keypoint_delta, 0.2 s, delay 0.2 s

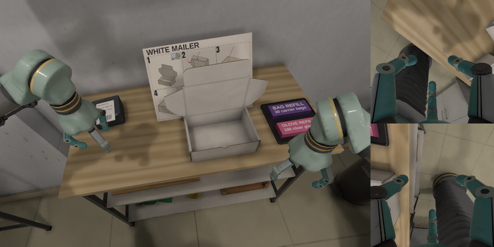R 256 548 227, 0 100 0, -21 0 -98, 103, tips 0 -60 147, 51 30 147, -51 30 147. L -289 470 304, 0 100 0, 21 0 98, 70, tips 0 43 147, 37 -21 147, -37 -21 147. Base. Camera 695, -7 80 59, 100 8 0

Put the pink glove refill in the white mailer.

R506503501499500505497499496t500500500i500500500m500500500 L506500501500500505498500496t500500500i501499500m499499500 B537414560
